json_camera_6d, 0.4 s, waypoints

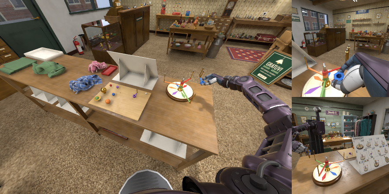R 373 -97 639, -66 30 69, 19 -82 53, 9, tips 15 24 104, 13 54 105, 6 38 53, -9 36 47, -18 35 43. Base. Head -10 47. Camera 590, 0 -68 -73
{"arm": {"position": [0.373, -0.097, 0.639], "rotation": [-0.730, -0.484, -0.483, 0.193, -0.824, 0.534], "gripper": 0.009, "thumb": [0.015, 0.024, 0.104], "index": [0.013, 0.054, 0.105], "middle": [0.006, 0.038, 0.053], "ring": [-0.009, 0.036, 0.047], "little": [-0.018, 0.035, 0.043]}, "base": [0.000, 0.000, 0.000], "head": [-0.174, 0.820]}

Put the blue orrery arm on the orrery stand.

{"arm": {"position": [0.378, -0.096, 0.640], "rotation": [-0.727, -0.485, -0.485, 0.193, -0.823, 0.534], "gripper": 0.000, "thumb": [0.017, 0.053, 0.091], "index": [0.019, 0.024, 0.090], "middle": [0.005, 0.038, 0.053], "ring": [-0.009, 0.035, 0.047], "little": [-0.018, 0.035, 0.043]}, "base": [-0.011, -0.074, 0.176], "head": [-0.174, 0.820]}
